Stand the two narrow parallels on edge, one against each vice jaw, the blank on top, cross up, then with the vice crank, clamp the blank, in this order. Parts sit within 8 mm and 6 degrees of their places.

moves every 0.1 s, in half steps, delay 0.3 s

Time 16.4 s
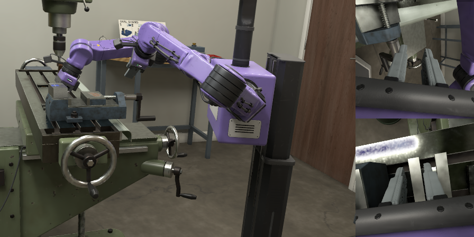C515 R401600627457588482461500592024e491550689 L469563622463564567506430571028e537549519

hold
R503494503
R509476505
R517452511
R529420516
R538400521499500499500
R543394521496502499500
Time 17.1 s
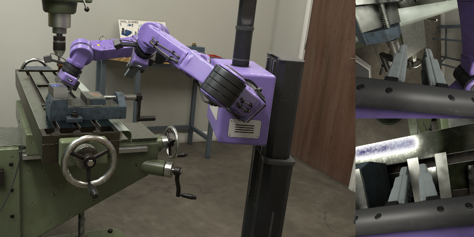C515 R402599627457588482461500592018e491549689 L469563622463564567506430571028e537549519

R546404518490506496500
R549426512480512495500e524446554
R548448506471516493500e523456564
R550464502464520492500
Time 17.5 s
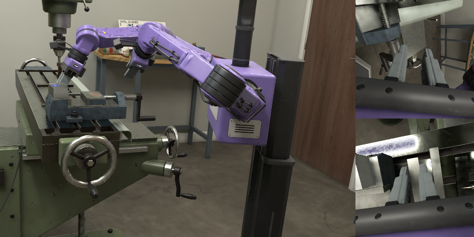C515 R407585629456588481461500592018e494540695 L469563622463564567506429571028e537549519

R551474498461522492500
R552476496459524492500
R552478496459524492500
R551478498457526490500
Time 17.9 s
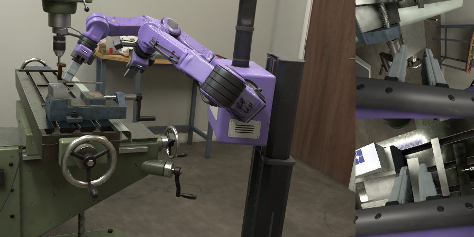C515 R414575631457586473468514594018e498532705 L469563622463564567506429571028e537549519

R551478498457524490500
R551478498457524490500
R551478498457524493500
R551478498457524493500
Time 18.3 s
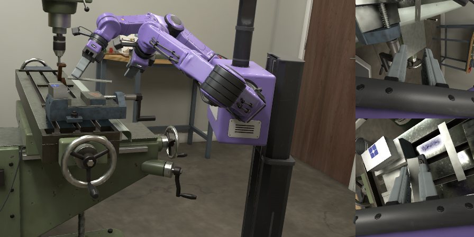C515 R422572630455580460482536592018e501529717 L469563622463564567506429571028e537549519

R548478498460524493500
R540482498466520493500
R528486499476514494500
R517492499
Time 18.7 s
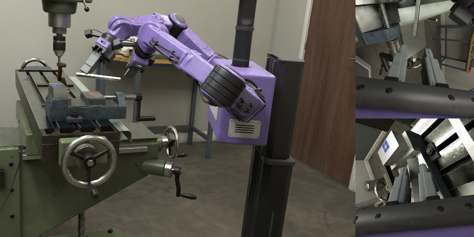C515 R430568630451570448496558582018e505528727 L469563622463564567506429571028e537549519

hold
hold
R500498500499500499500
hold
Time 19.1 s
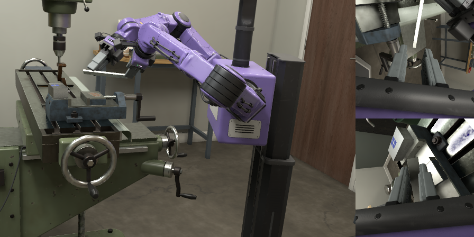C515 R436566629448563442505570571018e508527732 L469563622463564567506430571028e537549519

R500500500
hold
L499504504
L495510509500500500496
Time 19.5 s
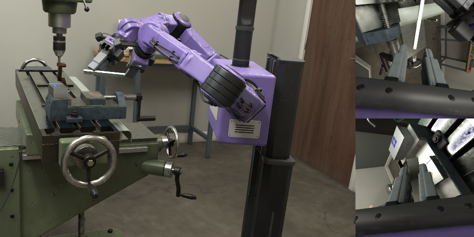C515 R436566629448563442506570571018e508527733 L469563622463564567506430571028e537549519

L488520519501500501500
L483528528501500501496
L483528530
L487524526
L491516516
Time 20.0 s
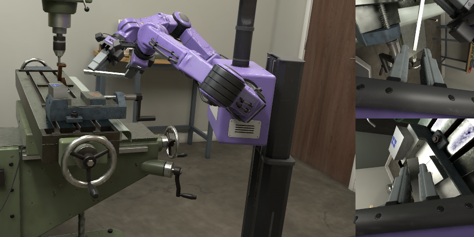C515 R436566629448563442506570571018e508527733 L468564623463564567506430571024e536549520

hold
hold
hold
L501500501500500500478
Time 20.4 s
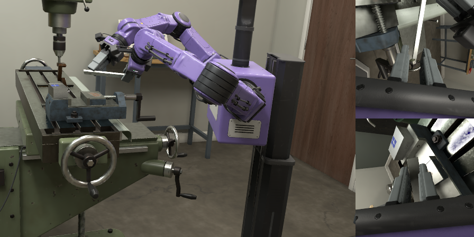C515 R436566629448563442506570571018e508527733 L466568628463564568506429570022e532548522

hold
hold
hold
R500498500500500500516
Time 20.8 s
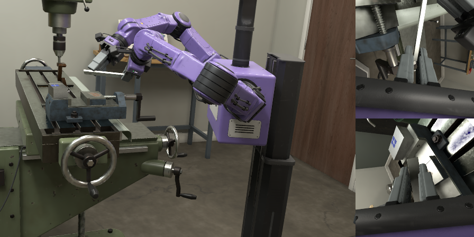C515 R436566629448563442506570571018e508527733 L466569628463564568506429570006e532548522

hold
hold
hold
R503500500
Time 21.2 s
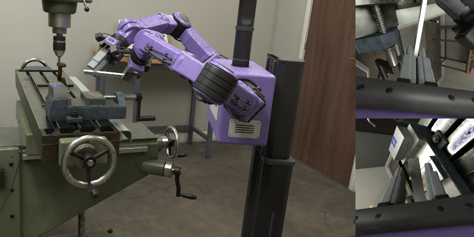C515 R436566629448563442506571571034e508527733 L466569628463564568506429570006e532548522

R510490512 L495498493499506504500
R520480526503498500500 L490500488495512506500
R514484538511494502500 L479502478488520510500
R502502542524486503500 L470504470482528513500
R485524543534480504500 L464506462477532517500
R472536542540476504500 L459508456475536518500
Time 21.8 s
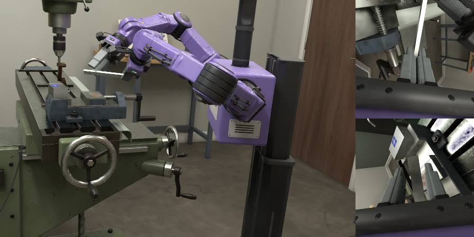C515 R437565631448563442506570571034e509527734 L465569627464564568509430571006e532548522

R465544538543474507500 L459508456475536518500
R459544533543474507500 L459508456475538518500
R453546525543474507500 L460506458475538518500
R444546517543474507500 L460506455475538518500
